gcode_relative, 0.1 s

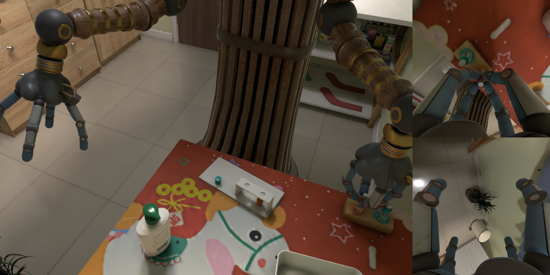R 707 -300 199, 50 -5 -87, 54 -76 35, 195, tips 0 -110 179, 110 0 179, 0 109 179, -110 0 179. L 377 494 82, 0 0 -100, 98 19 0, 20, tips 0 18 179, 20 0 178, 0 -21 179, -19 0 179. Base. Camera 1004 375 762, -63 -36 -69, -50 87 0

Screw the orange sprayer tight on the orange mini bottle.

T2 G91 G1 X-0.1 Y-0.1 Z-2.5 A-0.1 B0.1 C-1.5 S1.7
T2 M100 (thumb) 0.0 -1.1 0.1
